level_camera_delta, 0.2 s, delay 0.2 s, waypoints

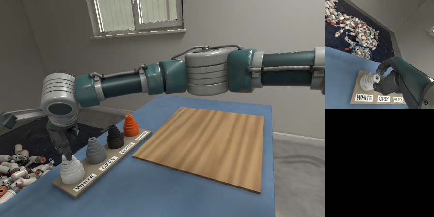R -307 303 438, -1 100 1, -66 -2 75, 32, tips 15 23 124, 24 70 125, 6 71 126, -10 40 64, -22 39 57. Base. Camera 406, -3 40 92, 100 9 0

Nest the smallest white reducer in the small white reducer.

R530430490500500500512t500492500i500508500m500508500r500500501l501500502 B499500500
